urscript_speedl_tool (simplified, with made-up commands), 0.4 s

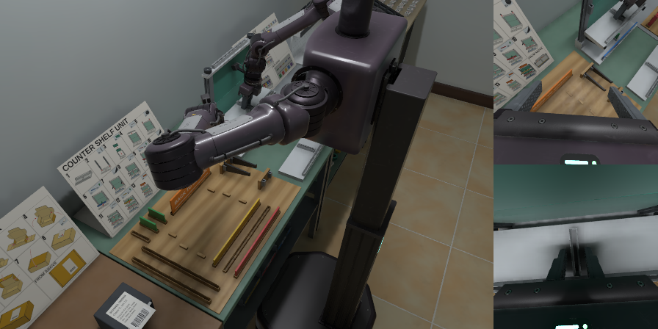R -5 1000 1422, -18 98 10, 50 0 86, 28. L -116 833 1005, -10 76 64, 99 0 16, 110. Base. Camera 1137, 0 69 72, 100 0 0

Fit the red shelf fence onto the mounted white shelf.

right: speedl(in_tool([-0.001, 0.001, -0.057, 0.00, 0.00, 0.00]), a=5)
right: rq_move(189)
left: speedl(in_tool([0.000, 0.000, 0.000, 0.00, 0.00, 0.00]), a=5)
left: rq_move(1)
set_base([0.000, 0.000, 0.000])
